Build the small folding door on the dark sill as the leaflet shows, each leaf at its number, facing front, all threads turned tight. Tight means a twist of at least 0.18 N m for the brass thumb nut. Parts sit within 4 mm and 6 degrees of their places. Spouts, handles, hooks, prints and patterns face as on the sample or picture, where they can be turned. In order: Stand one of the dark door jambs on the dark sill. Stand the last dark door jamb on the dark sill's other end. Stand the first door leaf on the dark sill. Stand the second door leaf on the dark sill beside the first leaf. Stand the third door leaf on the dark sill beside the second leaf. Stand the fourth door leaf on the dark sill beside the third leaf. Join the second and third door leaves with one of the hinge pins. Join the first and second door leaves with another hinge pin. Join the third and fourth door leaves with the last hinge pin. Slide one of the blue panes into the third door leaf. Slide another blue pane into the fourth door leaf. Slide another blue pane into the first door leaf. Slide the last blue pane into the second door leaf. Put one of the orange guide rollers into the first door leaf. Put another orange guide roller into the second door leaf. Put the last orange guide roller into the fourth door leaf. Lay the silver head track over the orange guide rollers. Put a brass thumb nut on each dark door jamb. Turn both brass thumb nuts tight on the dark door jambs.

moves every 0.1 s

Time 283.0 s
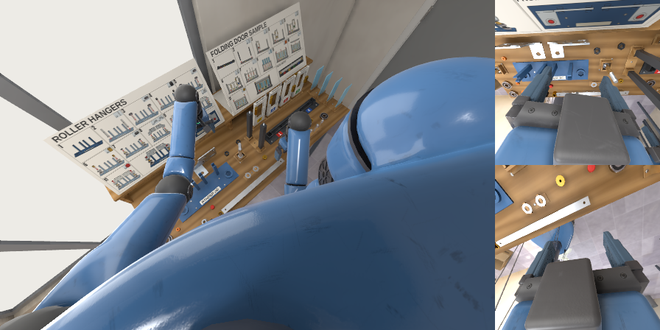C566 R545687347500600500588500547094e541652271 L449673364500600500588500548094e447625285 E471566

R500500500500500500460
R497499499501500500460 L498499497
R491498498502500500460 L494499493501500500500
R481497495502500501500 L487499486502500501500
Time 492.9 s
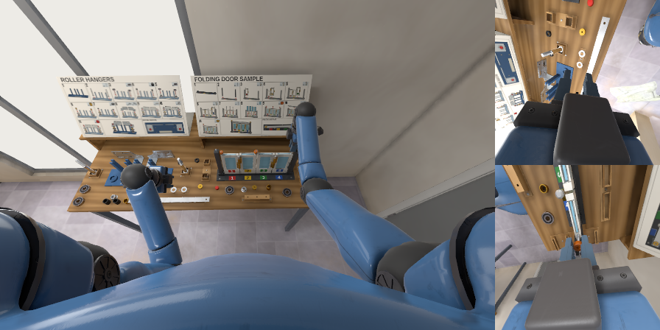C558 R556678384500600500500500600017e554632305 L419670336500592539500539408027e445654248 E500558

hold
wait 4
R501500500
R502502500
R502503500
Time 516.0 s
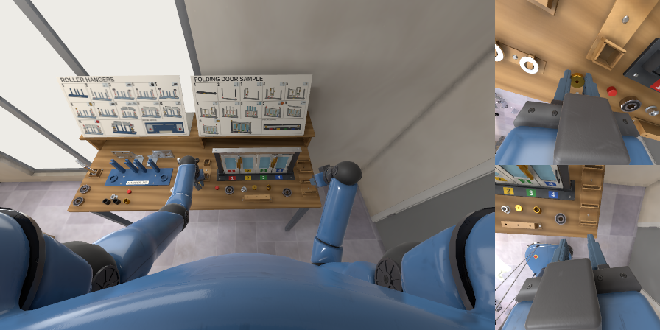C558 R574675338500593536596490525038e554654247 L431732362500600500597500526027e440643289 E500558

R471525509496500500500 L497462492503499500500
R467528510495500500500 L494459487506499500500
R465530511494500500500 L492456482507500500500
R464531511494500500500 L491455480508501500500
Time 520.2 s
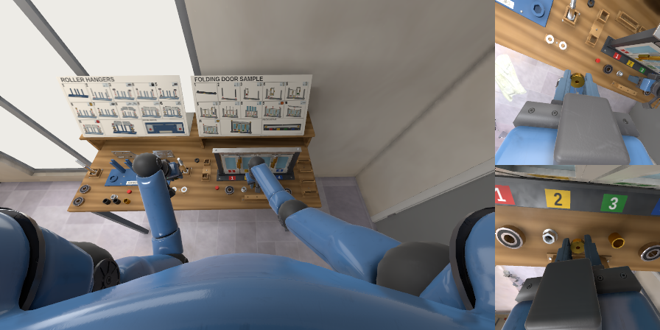C558 R510731359500600501597500526027e537641289 L426670344500594533596492525027e443654257 E500558

R501487483 L531500534492500500500
R502493479 L531501535492500500500
R506493482 L532501535492500499500
R511488490 L532500534492500499500
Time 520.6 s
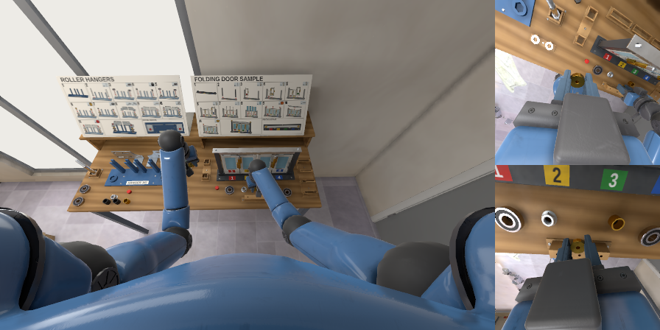C558 R512726351501600500597499526027e540647279 L440671359500598520596495526027e444649275 E500558

R518482501 L532499534492501500500
R524475508 L532499535492501500500
R529470513 L530500534492500500500
R532466515500500500500 L527500531493500500500
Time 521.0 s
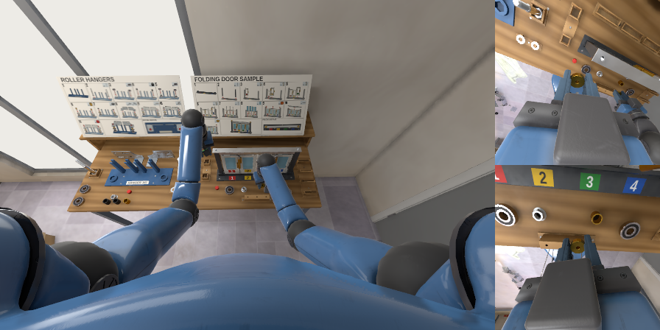C558 R522716353500600500597500526027e544648277 L454671374499600507596499526027e449640295 E500558

R533464515 L522500525495500499500
R533464515 L516502519496500499500
R533464514 L510504512
R533464514 L504506507
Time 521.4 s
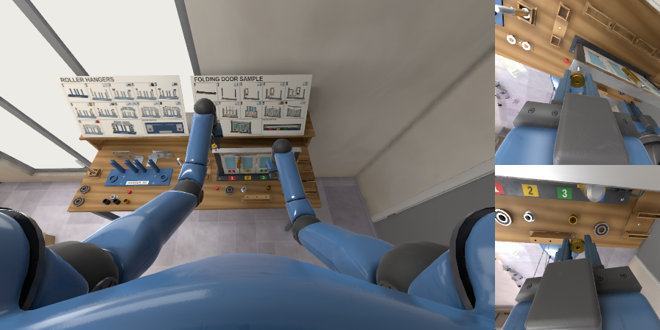C558 R536700360500600500597500526027e548647280 L461672383500600500596500526027e452632305 E500558

R533464515 L500506504500500500500
R533465515
R533465515 L500500500
R533465514
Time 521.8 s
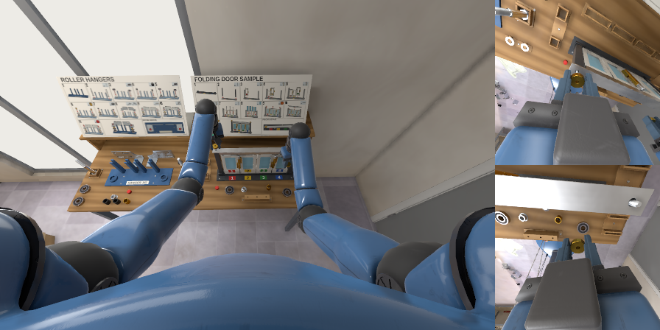C558 R551685366500600500597500526027e553643288 L462674384500600500596500526027e453631306 E500558

R530468514501500500500
R525473514503500500500
R518480517
R511487522499500500500
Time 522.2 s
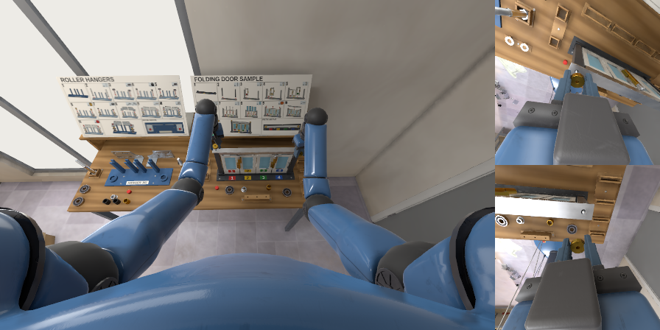C558 R562673373500600503597500526027e557639296 L462674384500600500596500526027e452631306 E500558

R505495524497500500500
R501500524
R499504519
R499506511
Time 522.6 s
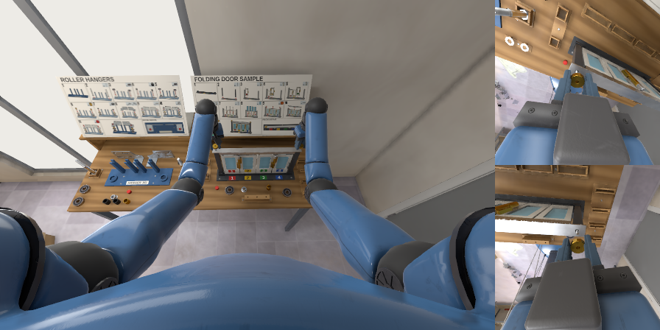C558 R564672383500600499597500526027e558631305 L462674384500600500596500526027e453631305 E500558

R500505504
R500502500
hold
hold
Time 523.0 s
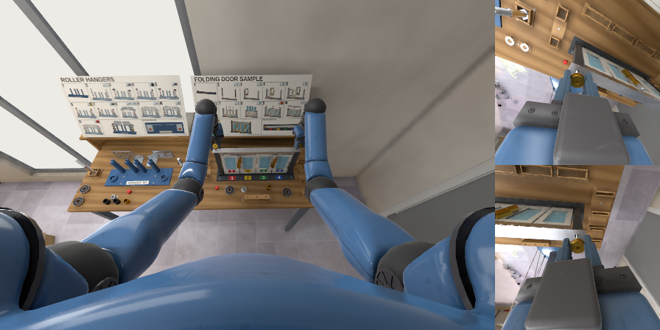C558 R564674384500600500597500526027e558631306 L462674384500600500596500526027e452631306 E500558

hold
R500500500
hold
hold
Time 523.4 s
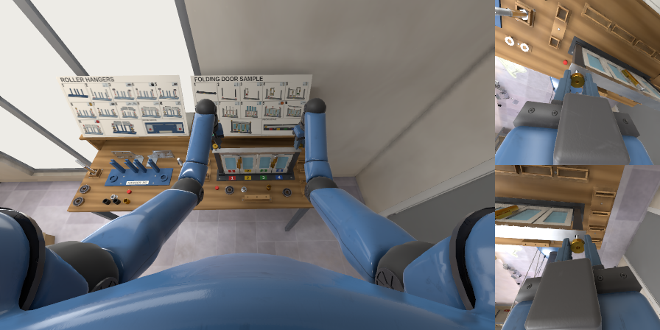C558 R564674384500600500597500526027e558631306 L462674384500600500596500526027e453631306 E500558

hold
hold
hold
L500499499
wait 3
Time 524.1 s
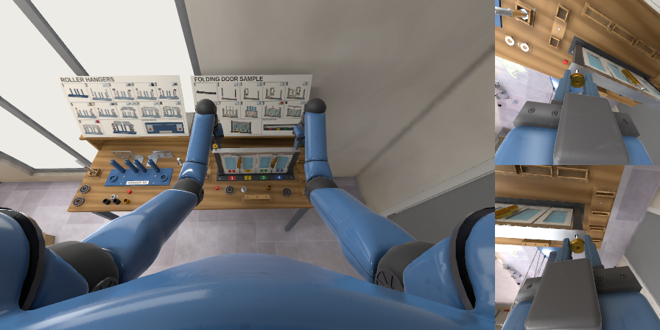C558 R564674384500600500597500526027e558631306 L462674384500600500596500526027e452631306 E500558

L499501500
L499503500
L500504500
L500504499
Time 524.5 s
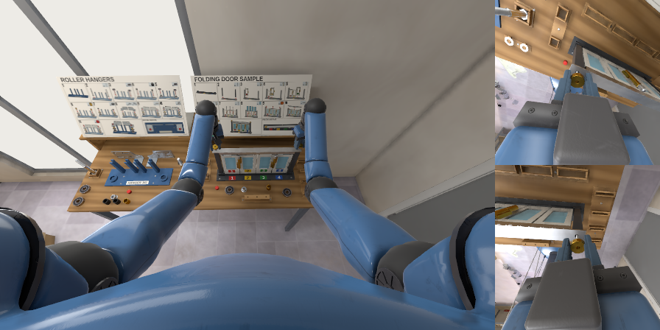C558 R564674384500600500597500526027e558631306 L461675384500600500596500526027e452632306 E500558

L500504499
L500504499
L500504500
L500505500
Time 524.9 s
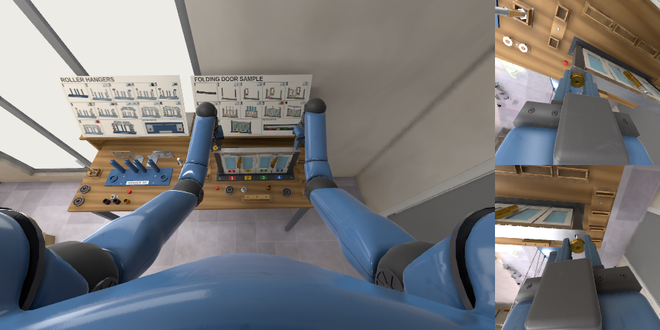C558 R564674384500600500597500526027e558631306 L461678384500600500596500526027e452632305 E500558

L500504500
L500503499
hold
hold
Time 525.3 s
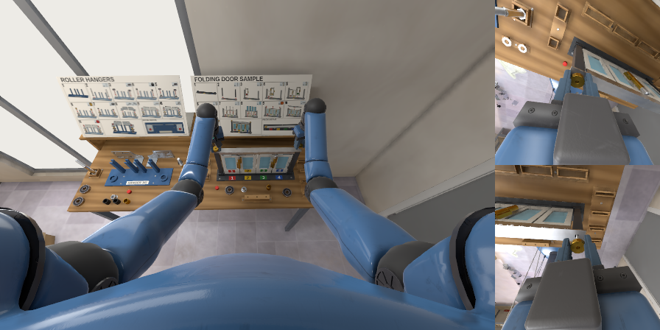C558 R564674384500600500597500526027e558631306 L461679384500600500596500526027e452632305 E500558

R500501500
R500502500
R500503500501500499500
R500505500
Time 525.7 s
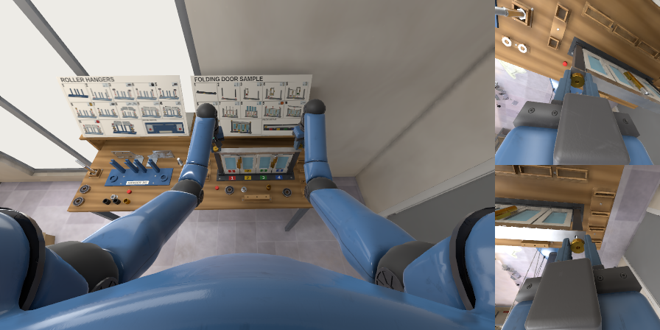C558 R564675384500600501597499526027e558631306 L461679384500600500596500526027e452632305 E500558

R500505500
R500504500
R500504500 L500501500
R500504500
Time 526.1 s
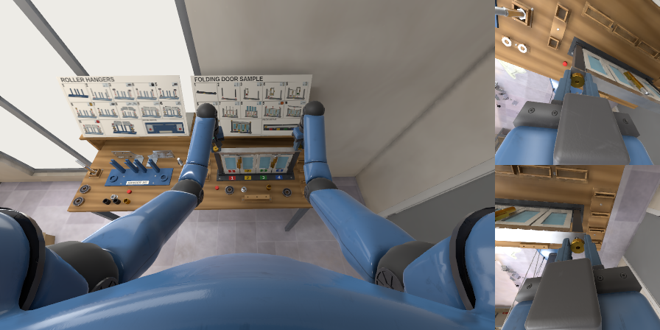C558 R564677385501600501597499526027e558631306 L461679384500600500596500526027e452632305 E500558

R500500500 L500500500
hold
hold
hold
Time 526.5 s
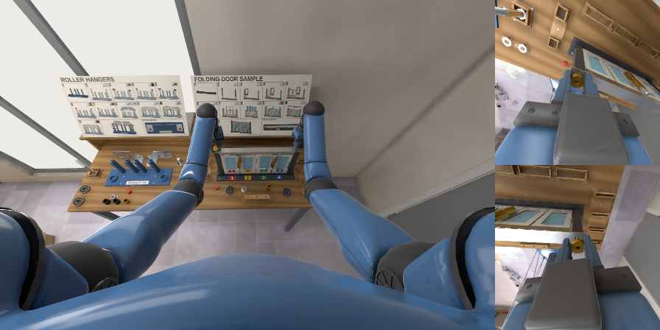C558 R564677385501600501597499526027e558631305 L461679384500600500596500526027e452632305 E500558

hold
hold
hold
R500498500
R500497500
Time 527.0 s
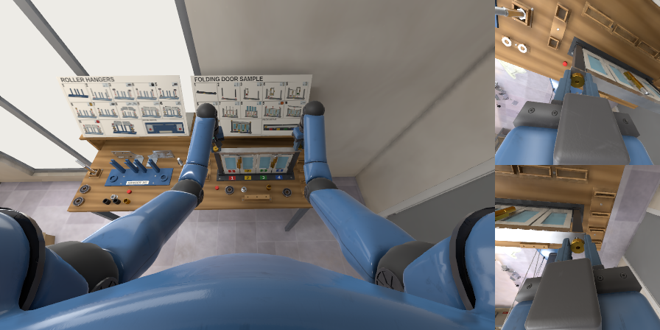C558 R564677385501600501597499526027e558631305 L461679384500600500596500526027e452632305 E500558

R500498501
R500501501
R500504500
R500505500
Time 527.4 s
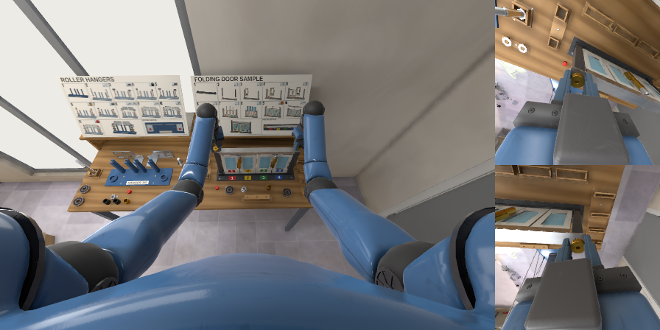C558 R564677385501600501597499526027e558631306 L461679384500600500596500526027e452632305 E500558

R500505500
R500504500
hold
R500499500
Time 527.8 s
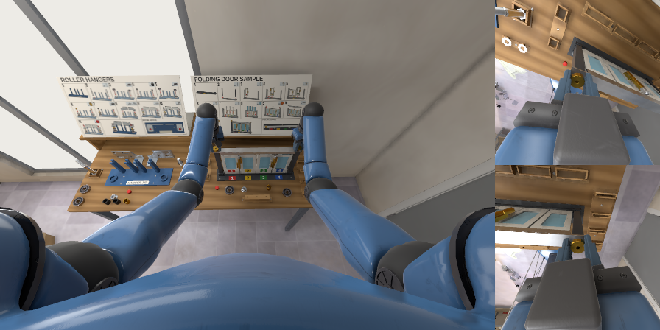C558 R564679385500600501597499526027e558631305 L461679384500600500596500526027e452632305 E500558

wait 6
R500500499 L500499500
R500501499500503500500 L500499500500504500500
R500501499500522500500 L500499500500523500500
R500501499500543500500 L500499499500543500500
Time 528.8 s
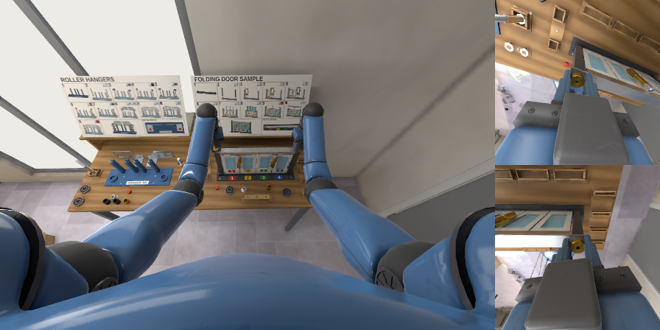C558 R564679385500600501599499512027e558631305 L461679384500600500599500512027e452632305 E500558

R500501499500553500500 L500499500500553500500
R500501500500554501500 L500499500500555500500
R500501500500554501500 L500499500500555501500
R499501500500555501500 L500499500500555501500
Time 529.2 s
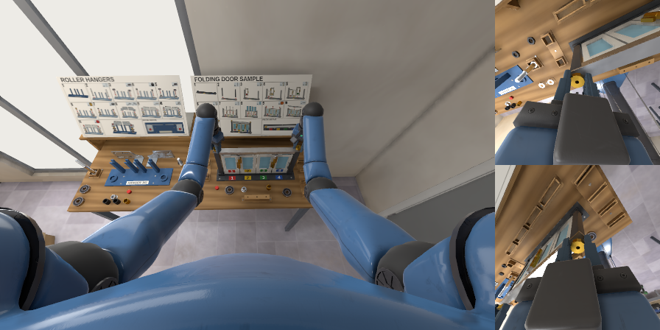C558 R564679385501600500577500437027e558631306 L461679384500600500576500435027e452632305 E500558

R499500499500554500500 L499499500500555500500
R499500500501554500500 L499499500500555500500
R500500500501554500500 L499499500500554501500
R500500500501554501500 L500499500500554501500
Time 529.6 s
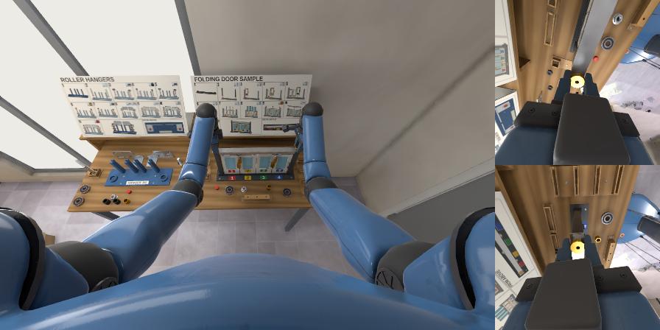C558 R564679385501600500506500400027e557631306 L461679384500600500504500400027e452632305 E500558

R500500500501554501500 L500499500500555501500
R500500501501554500500 L500499500500555500500
R500500501501555500500 L500499500500555500500
R500500501501554500500 L500499500500555500500
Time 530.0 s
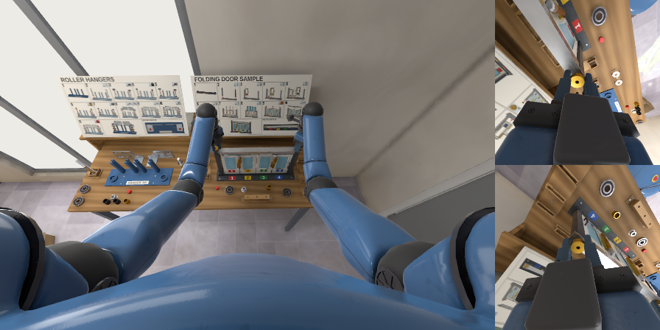C558 R564679385500600500431500428027e558631306 L461679384500600500429500430027e452632305 E500558

R500500500501554500500 L500499500500555500500
R500500500501551500500 L500499500500551501500
R500500500501532500500 L500499500500532501500
hold
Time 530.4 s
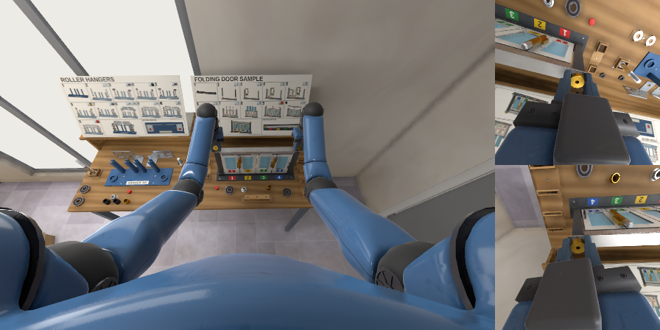C558 R564679385500600500401500487027e558631306 L462679384500600500400500491027e452632305 E500558

L499499500500502500500
hold
hold
R500500500500500500510 L500499499500500501510
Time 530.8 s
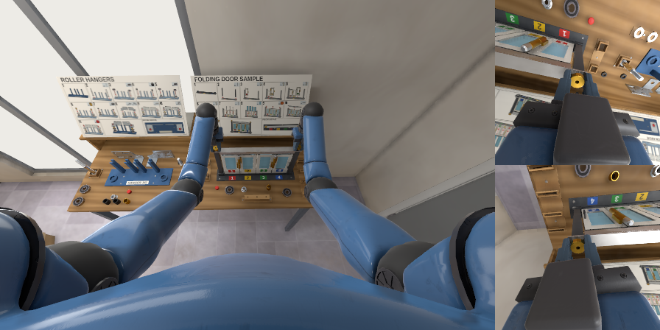C558 R564679385500600500401500488027e558631306 L461679384500600500400500493027e452632305 E500558

R500500500500500500508 L500499499500500501509
hold
hold
hold
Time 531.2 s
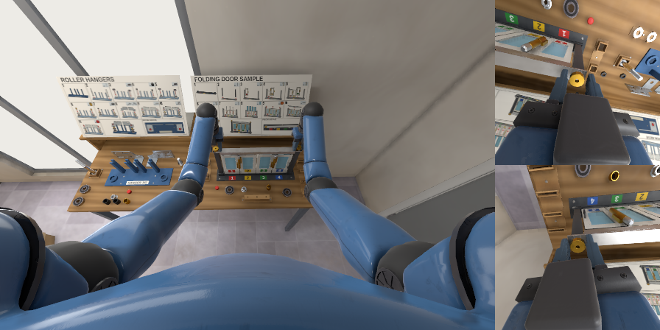C558 R564679385500600500401500488035e558631306 L461678384500600500400500493037e452632305 E500558

hold
R500500500500496500500 L500500500500496500500
R500500499500477500500 L500500500500477500500
R500500499500457500500 L500500500500457500500
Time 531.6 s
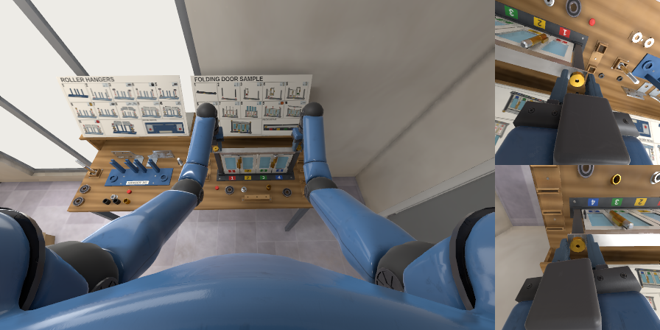C558 R564679385500600500404500473035e558631306 L461679384500600500402500478036e452632305 E500558

R500500500500448500500 L500499499500448500500
R500499500500446500500 L500499499501446500500
R500499499500446500500 L500500500501446500500
R500500499500446499500 L500500500500446500500
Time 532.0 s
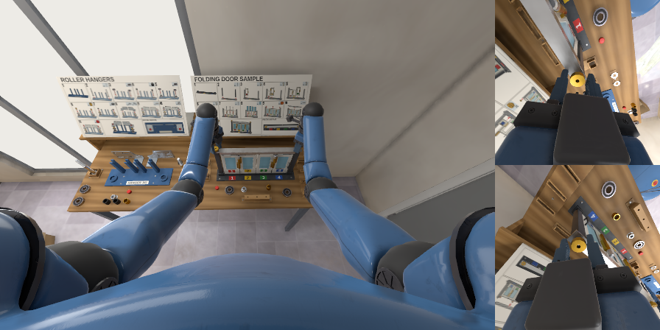C558 R564679385500600501452500412035e558631306 L461678384500600500448500414036e452632305 E500558

R500500500500446499500 L500499499500446500500
R500499500499446500500 L500499499500446500500
R500499500499446500500 L500500500500445500500
R500500500500446500500 L500500500500445500500
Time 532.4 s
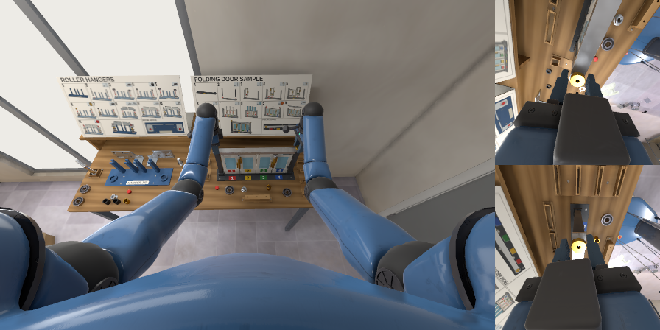C558 R564679385500600500532500405035e558631306 L461678384500600500528500404036e452632305 E500558

R500500499500446500500 L500500500500446500500
R500499499500446500500 L500500499500446500500
R500499500500446500500 L500499499500446500500
R500500500500446500500 L500499500500446500500
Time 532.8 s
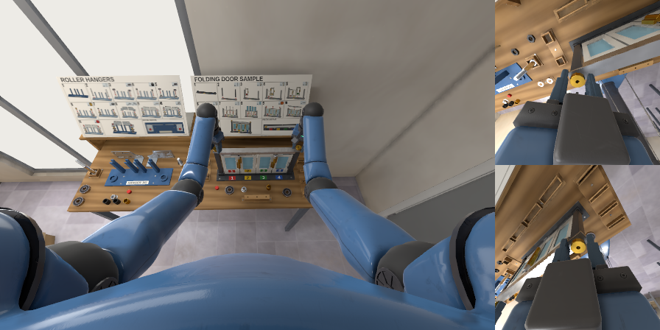C558 R564679385500600500591500459035e558631306 L461678384500600500589500455036e452632305 E500558

R500500500500446500500 L500499500501446500500
R500500499500445499500 L500500500501446500500
R500499499500446499500 L500500500500446500500
R500499500500446500500 L500500500500446500500
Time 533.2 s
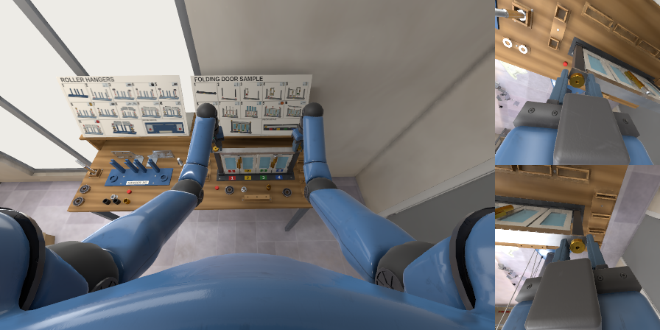C558 R564679385500600500592499539035e558631305 L461678384499600500594500535036e452632305 E500558

R500499500500446500500 L500500499500446500500
R500500500500446500500 L500500499500446500500
R500500500500445499500 L500499500501446500500
R500500500500446499500 L500499500501446500500
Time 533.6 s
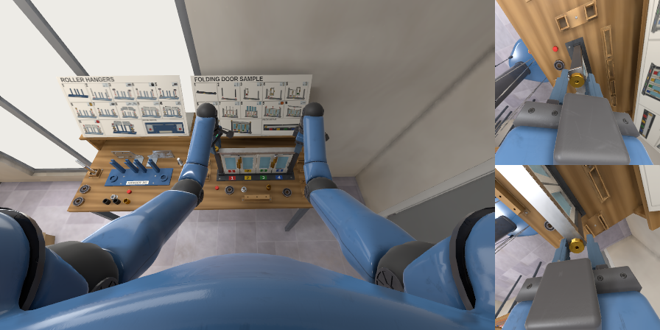C558 R564679385500600501534499594035e558631306 L461678384499600500539500592036e452632305 E500558

R500500499499446500500 L500500499500446500500
R500499499499446500500 L500500499500446499500
R500499500500446500500 L500499500500445500500
R500500500500446500500 L500499500500446500500
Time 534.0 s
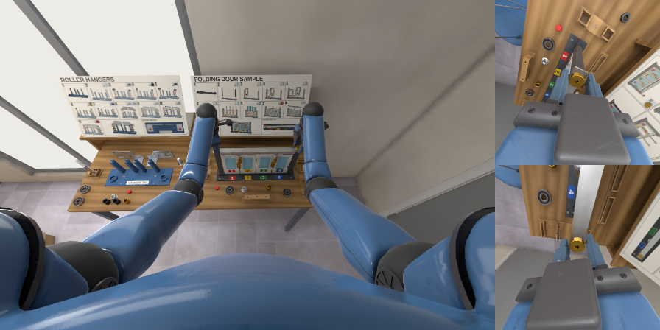C558 R564679385500600500454500589035e558631306 L461678384500600500458500591036e452632305 E500558

R500500500500446500500 L500500500501446500500
R500499500500450500500 L500500500501450500500
R500499499500468500500 L500499500500468500500
hold
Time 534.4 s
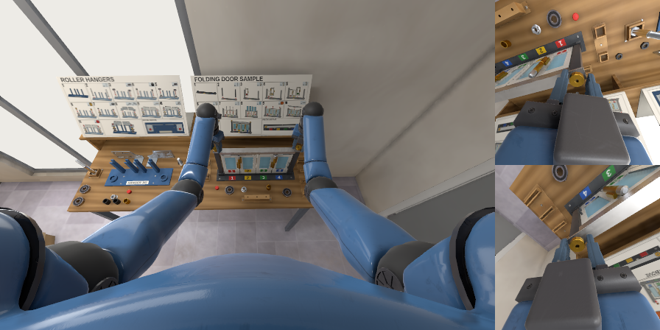C558 R564679385500600500409500541035e558631306 L461678384500600500410500545036e452632305 E500558

L500500499
R500500500
R500500500501500500465 L500500500500500500465
hold
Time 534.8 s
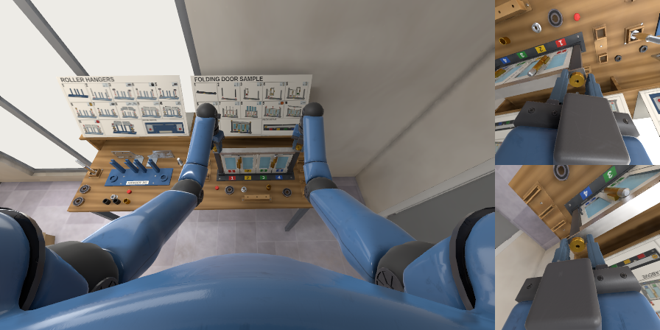C558 R564679385500600501408500539035e558631306 L461679384500600500410500543036e452632305 E500558

R500500500500500500500
hold
hold
hold
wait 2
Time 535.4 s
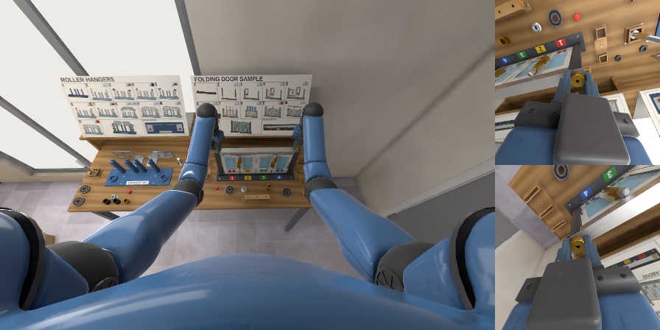C558 R564679385500600500408500539027e558631306 L461678384500600500410500543027e452632305 E500558

R500500499500504500500 L500500499500504500500
R500500499500523500500 L500500499500523500500
R500500500500543500500 L500500500500543500500
R500500500500552500500 L500500500500552500500
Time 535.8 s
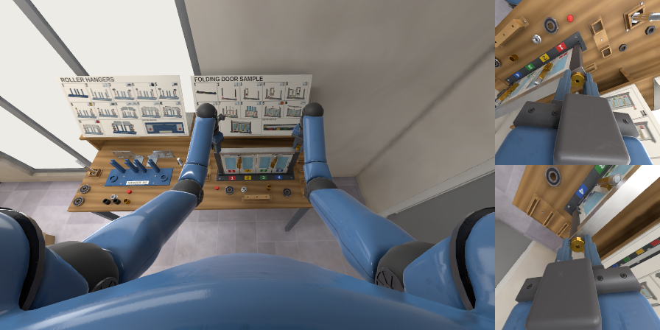C558 R564679385500600500427500568027e558631306 L461679384500600500430500571027e452632305 E500558

R499500500500554500500 L500500500500554500500
R499500500500554500500 L500500500500554500500
R500500500500554501500 L500500500500554500500
R500500500501554501500 L499500500500555500500
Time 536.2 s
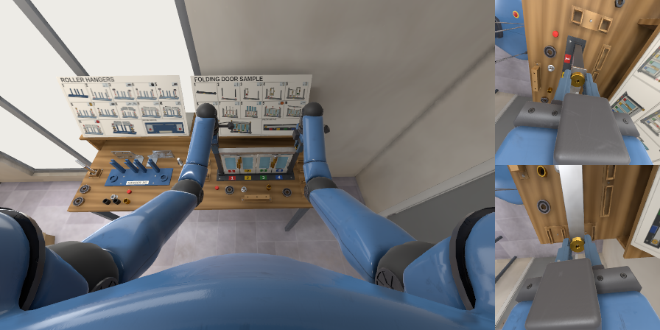C558 R564679385501600500499500600027e558631306 L462679384500600500504500600027e452632305 E500558

R500500500501554500500 L499500500500554501500
R499500501501554500500 L500500500500554501500
R500500501501554500500 L500500500500554500500
R500500500501554500500 L500500500500554500500
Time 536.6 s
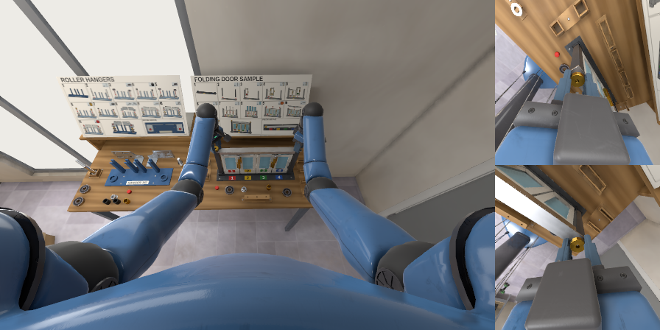C558 R564679385500600500573500569027e558631306 L461679384500600500576500565027e452632305 E500558

R500500500501554500500 L499499500500554501500
R500500500500555500500 L500499500500554501500
R500500500500555500500 L500499500500554501500
R500499500501554500500 L500499500500554501500
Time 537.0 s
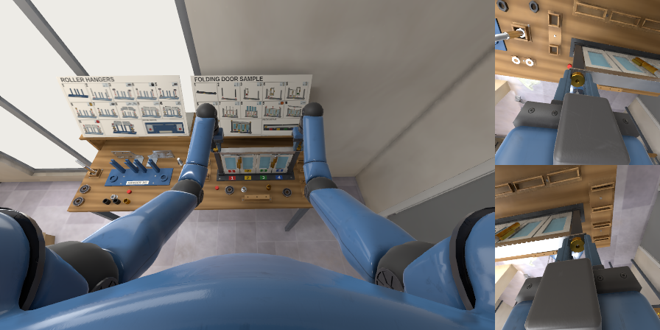C558 R564679385501600500600499493027e558631306 L462679384500600500599500489027e452632305 E500558

R500499500501554500500 L499499500500554501500
R500499500501554500500 L499499500500555501500
R500499500500554501500 L499499500500554501500
R500499500501554501500 L500499500500554500500
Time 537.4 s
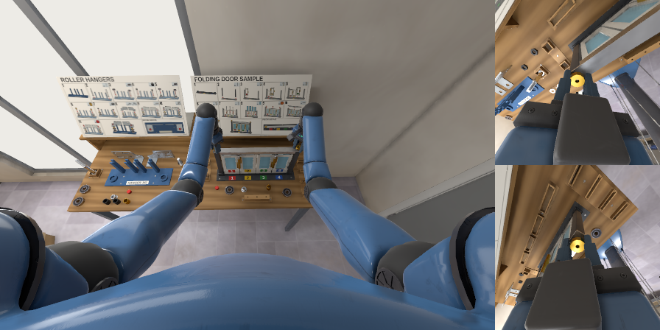C558 R564679385501600500563499422027e558631306 L461679384500600500560500420027e452632305 E500558

R500499500501554500500 L500499500500555500500
R500499500501554500500 L500499499501554500500
R500499500501555500500 L500499499501554500500
R500499500501554500500 L500499500500554500500
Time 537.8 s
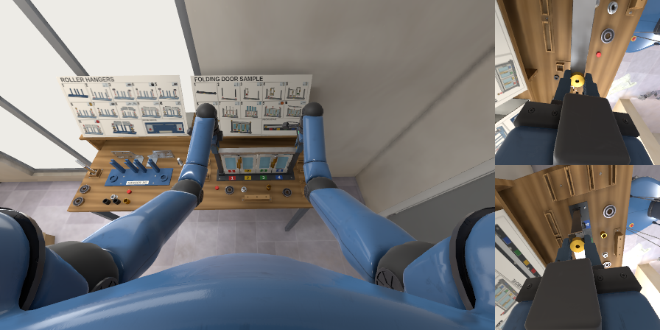C558 R564679385501600500485500401027e558631306 L461679383500600500481500402027e452632305 E500558

R500499500501554500500 L500499500500554501500
R500499500501554500500 L500499500500554500500
R500499500501554500500 L500499499500554500500
R500499500501554500500 L500499499500555500500
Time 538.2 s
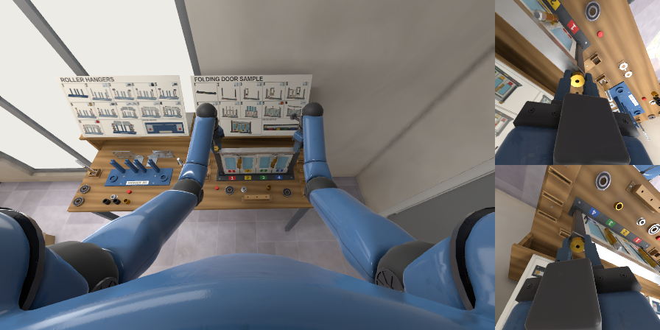C558 R564679385500600500418500443027e558631306 L461679384500600500415500447027e452632305 E500558

R500499500501551500500 L500499499500551500500
R500499499501532500500 L500499499500531500500
R500499499
L500499500500502500500
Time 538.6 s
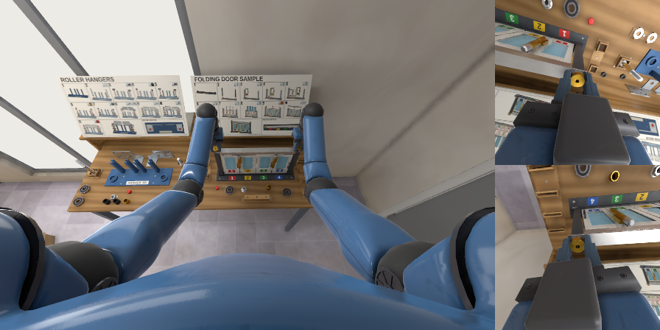C558 R564679385500600500401500488027e558631305 L461679384500600500400500492027e452632305 E500558

hold
R500499500500500500500
hold
R500499499500500500510 L500499499500499500510
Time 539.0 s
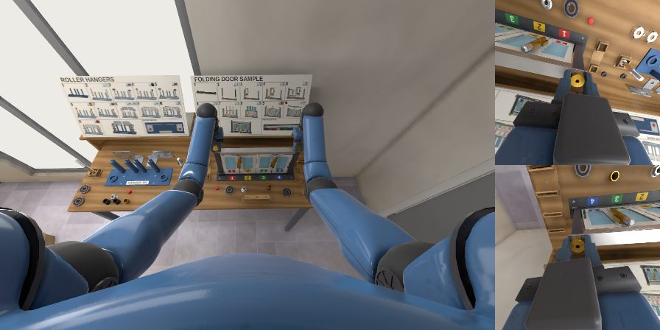C558 R564679385500600500401500488027e558631306 L461679384500600500400500493027e452632305 E500558

R500499499500500500508 L500499499500499500509
hold
hold
hold
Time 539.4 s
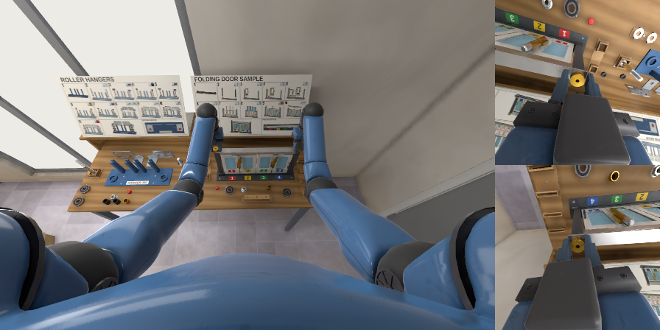C558 R564679385500600500401500488027e558631306 L461679384500600500400500492036e452632305 E500558

hold
hold
hold
R500500500500496500500 L499500500500497500500
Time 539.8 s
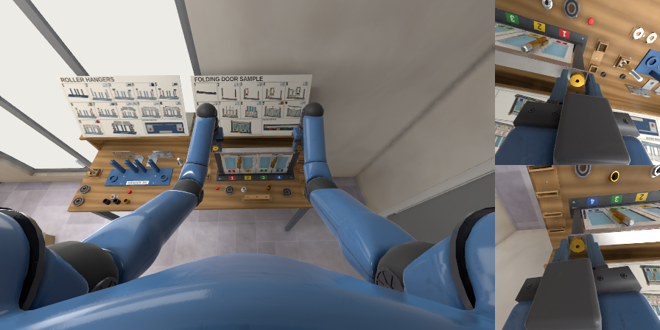C558 R564679385500600500401500488035e558631306 L462679384500600500400500492036e452632305 E500558

R500500500500477500500 L500500500500478500500
R500500500500457500500 L500499500500457500500
R500499500500448500500 L500499499500447500500
R500499499500446500500 L500499499500446500500
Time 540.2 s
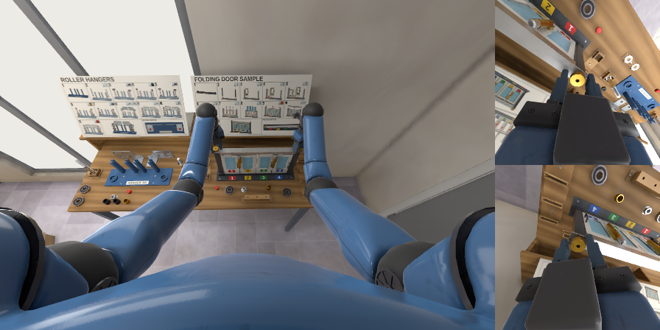C558 R564679385500600500421500439035e558631306 L461678384500600500418500442036e452632305 E500558

R500499499500446499500 L500500500500446500500
R500500499500446499500 L500500500500446501500
R500500500500446500500 L500500500500446501500
R500500500500446500500 L500499500500446500500
